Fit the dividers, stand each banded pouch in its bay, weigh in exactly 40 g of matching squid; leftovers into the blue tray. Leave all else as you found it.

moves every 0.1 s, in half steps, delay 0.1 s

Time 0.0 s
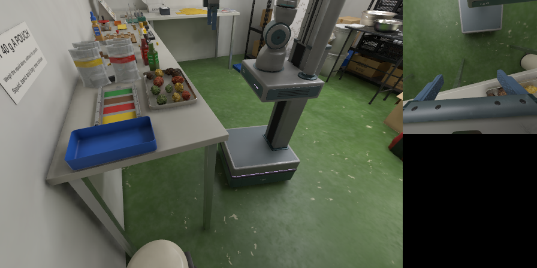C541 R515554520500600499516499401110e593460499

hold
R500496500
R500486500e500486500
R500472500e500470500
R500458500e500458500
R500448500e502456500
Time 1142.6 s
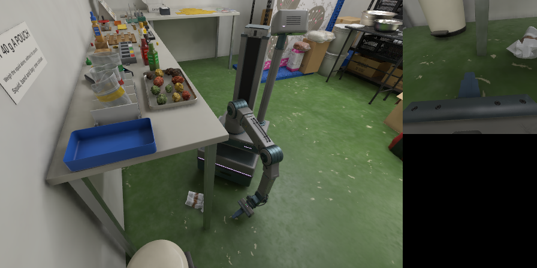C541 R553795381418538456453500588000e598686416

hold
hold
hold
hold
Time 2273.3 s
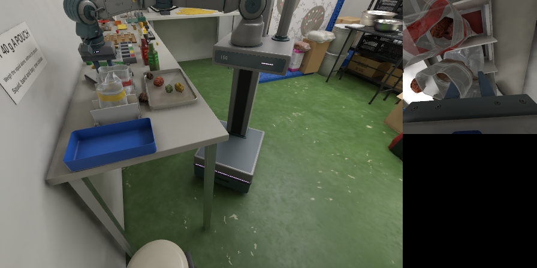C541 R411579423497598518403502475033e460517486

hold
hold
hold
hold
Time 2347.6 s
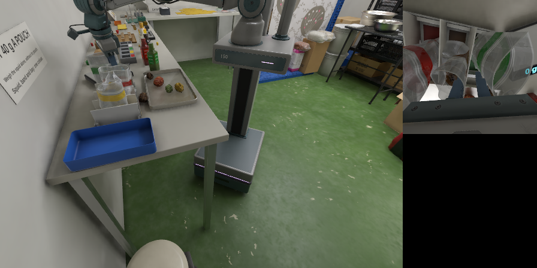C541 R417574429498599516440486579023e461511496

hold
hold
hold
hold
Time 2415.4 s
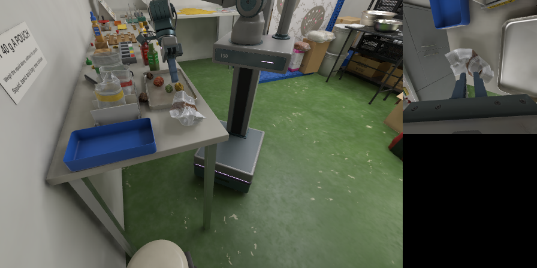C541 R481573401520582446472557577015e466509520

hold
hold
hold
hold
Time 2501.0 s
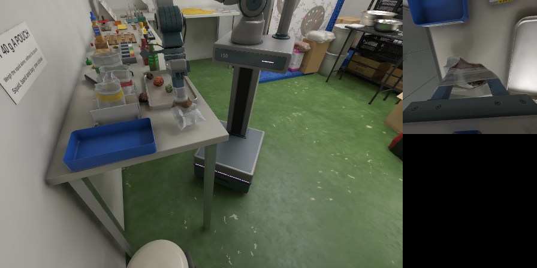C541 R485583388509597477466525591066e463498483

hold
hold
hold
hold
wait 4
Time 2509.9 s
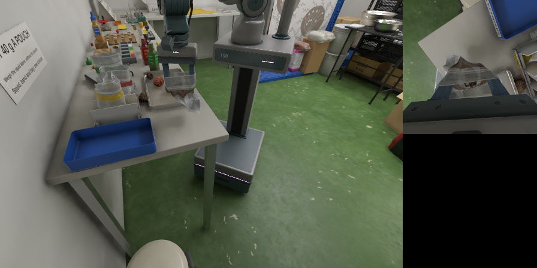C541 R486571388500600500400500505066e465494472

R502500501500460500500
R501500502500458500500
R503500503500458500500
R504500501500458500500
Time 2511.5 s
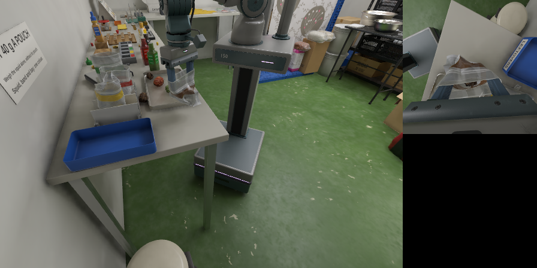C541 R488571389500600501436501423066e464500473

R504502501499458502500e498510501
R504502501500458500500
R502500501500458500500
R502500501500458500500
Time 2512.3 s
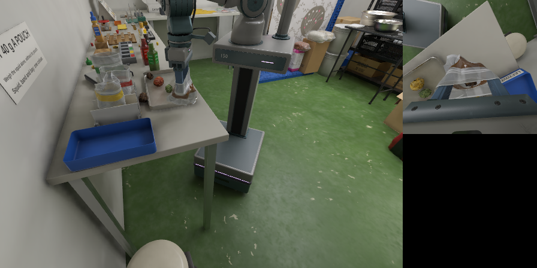C541 R489572389500600500491500400066e463503473

R504500501500458500500e498510499
R504502501500458500500
R502502501500458500500
R502500501500462500500
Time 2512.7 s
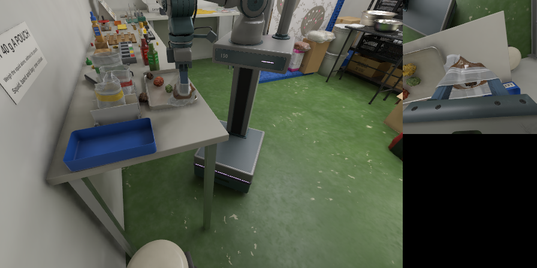C541 R489572390500600500521500402066e463504473

R502500501500476500500
hold
hold
hold
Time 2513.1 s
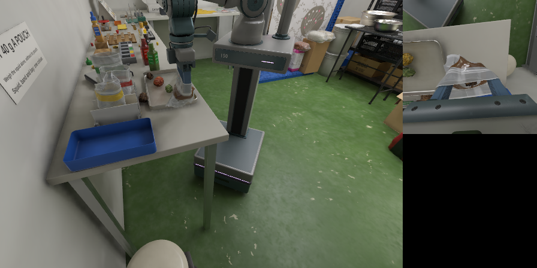C541 R490573390500600500535500406066e463505473

hold
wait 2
R501524504497500512500e498510499
R500548513493500523500
R497558532493500525500
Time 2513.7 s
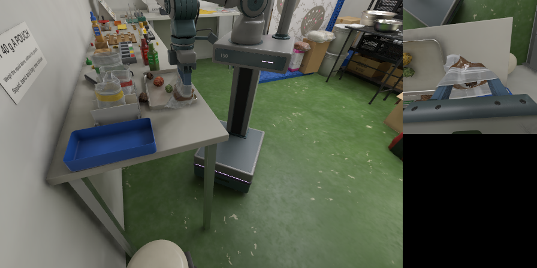C541 R490576390495600498535500406066e463505473

R487546550492500519500
R480524561495500511500
R479502556e496496561
R487494536e499498539
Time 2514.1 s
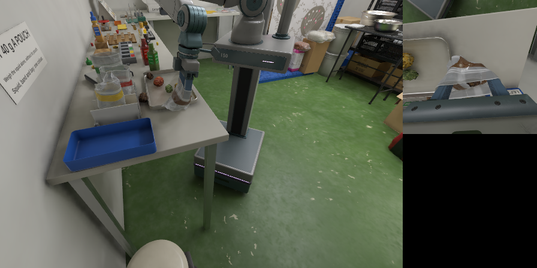C541 R487583400483598494535500406066e462505480

hold
hold
hold
hold
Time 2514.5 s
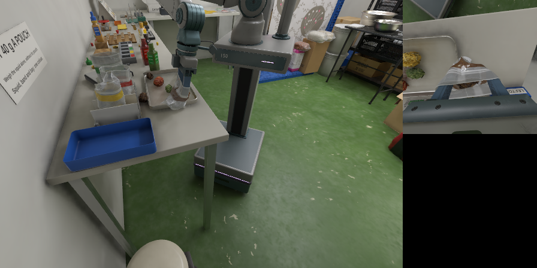C541 R486583403483598494535500406066e461505486

hold
hold
hold
hold
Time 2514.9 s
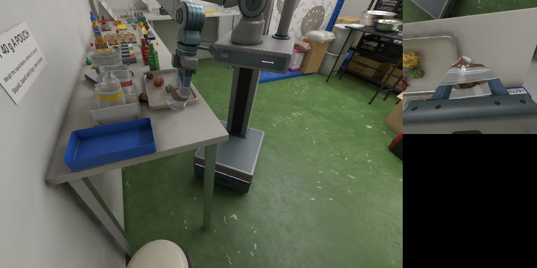C541 R486583403483598494535500406066e461505486

hold
hold
hold
hold
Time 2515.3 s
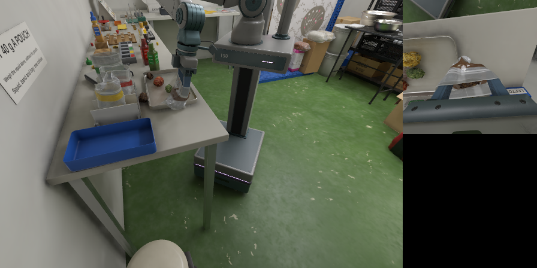C541 R486583403483598494535500406066e461505486

R499498504
R492488519
R485476535
R482474545
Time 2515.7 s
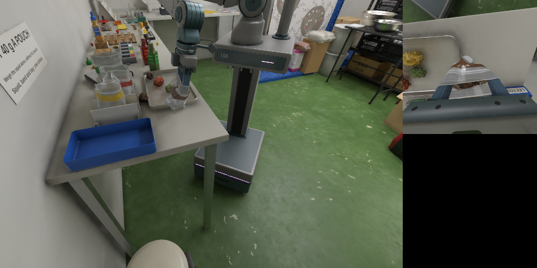C541 R485581405483598494535500406066e461504487

R485480544e505486552
R490490528e503496532
hold
hold
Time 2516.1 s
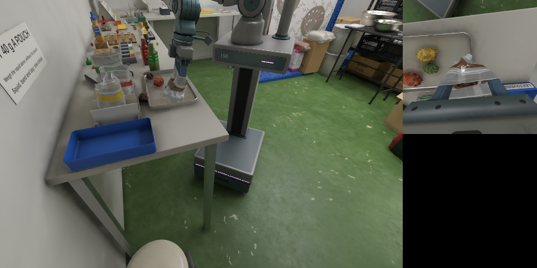C541 R482577412484598494535500406066e462501497

hold
hold
hold
hold
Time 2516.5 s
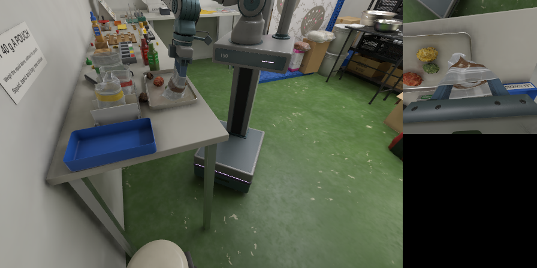C541 R482578412484598494535500406066e462501497

hold
hold
hold
hold
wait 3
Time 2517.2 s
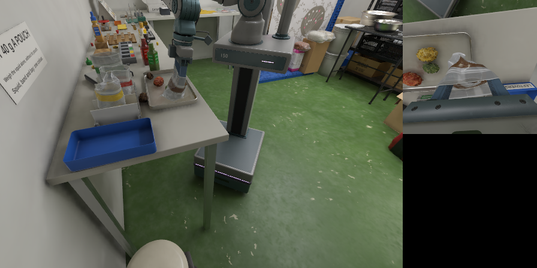C541 R482578412484598494535500406066e462501497

hold
hold
hold
hold
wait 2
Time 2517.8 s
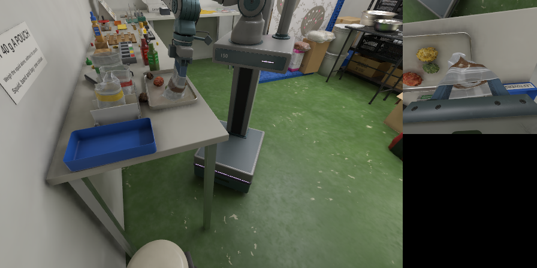C541 R482578412484598494535500406066e462501497

hold
hold
hold
hold
hold
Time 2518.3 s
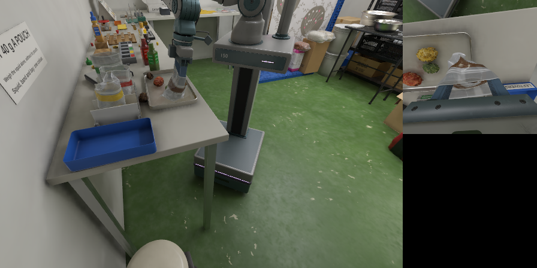C541 R482578412484598494535500406066e462501497

hold
hold
hold
hold
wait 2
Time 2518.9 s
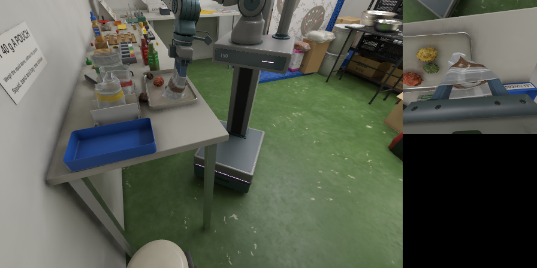C541 R482578412484598494535500406066e462501497

hold
hold
hold
hold
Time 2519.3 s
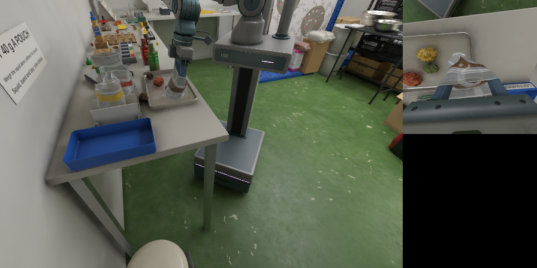C541 R482578412484598494535500406066e462501497

hold
hold
hold
hold
hold
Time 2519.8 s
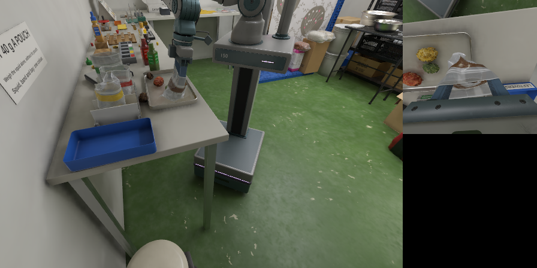C541 R482578412484598494535500406066e462501497

hold
hold
hold
hold
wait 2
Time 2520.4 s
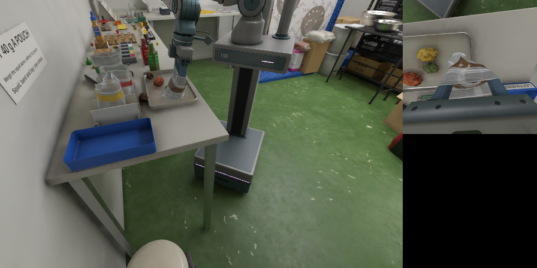C541 R482578412484598494535500406066e462501497

hold
hold
hold
hold
hold
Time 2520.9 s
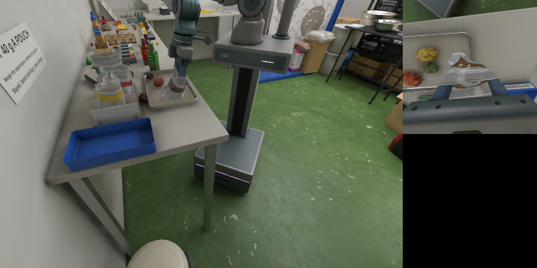C541 R482578412484598494535500406066e462501497

hold
hold
hold
hold
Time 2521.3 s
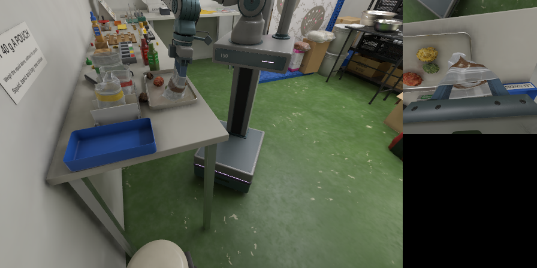C541 R482578412484598494535500406066e462501497

hold
hold
hold
hold
hold
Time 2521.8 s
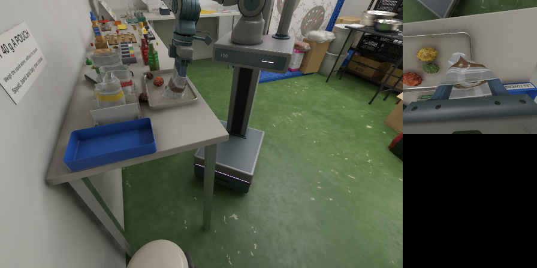C541 R482578412484598494535500406066e462501497

hold
hold
hold
hold
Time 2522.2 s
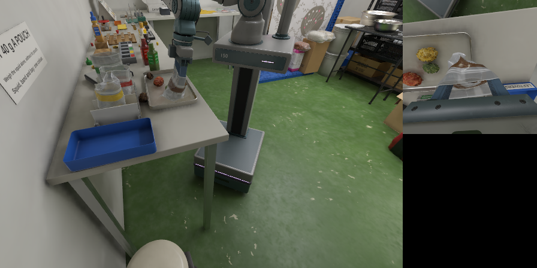C541 R482578412484598494535500406066e462501497

hold
hold
hold
hold
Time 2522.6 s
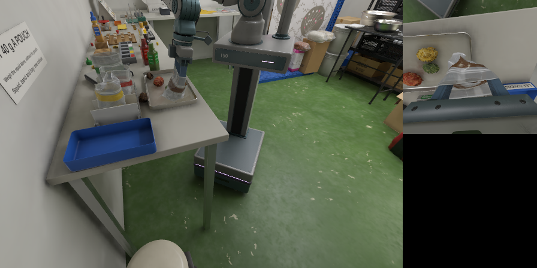C541 R482578412484598494535500406066e462501497

hold
hold
hold
hold
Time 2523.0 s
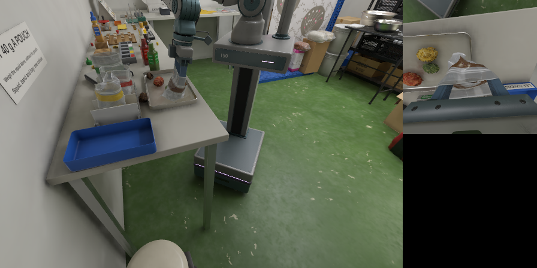C541 R482578412484598494535500406066e462501497

hold
hold
hold
hold
hold
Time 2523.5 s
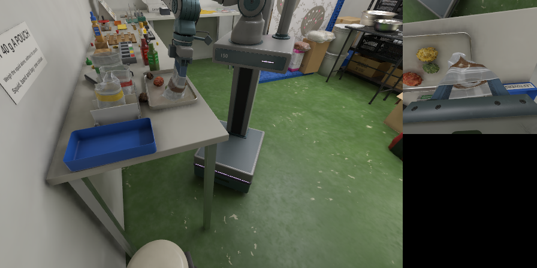C541 R482578412484598494535500406066e462501497

hold
hold
hold
hold
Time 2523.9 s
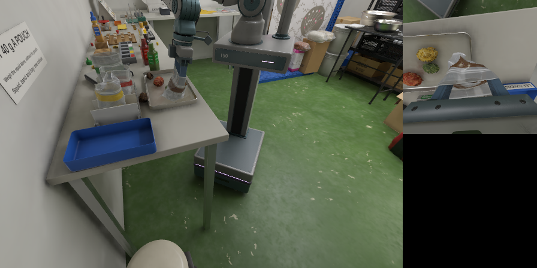C541 R482578412484598494535500406066e462501497

hold
hold
hold
hold
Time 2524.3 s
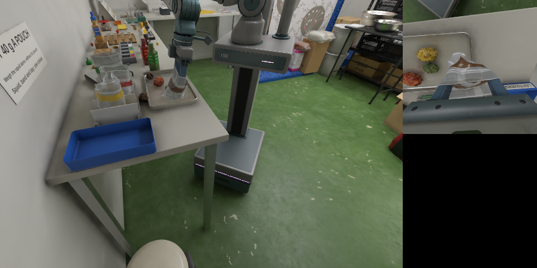C541 R482578412484598494535500406066e462501497

hold
hold
hold
hold
